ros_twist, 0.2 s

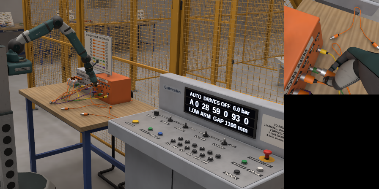R 640 -115 1007, 41 51 -76, -13 -79 -60, 5, tips 16 33 124, 15 61 125, 7 45 63. Base. Camera -905 -2778 1824, 58 76 -28, 80 -60 2

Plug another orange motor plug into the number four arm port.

twist: {linear: {x: 0.082, y: -0.030, z: -0.089}, angular: {x: 0.01, y: 0.03, z: -0.06}}
gripper: {position: 0.000}
thumb: {thumb_x: 0.000, thumb_y: 0.000, thumb_z: 0.000}
index: {index_x: 0.000, index_y: 0.000, index_z: 0.000}
middle: {middle_x: 0.000, middle_y: 0.000, middle_z: 0.000}
cmd_vel: {linear: {x: 0.000, y: 0.000}, angular: {z: 0.00}}
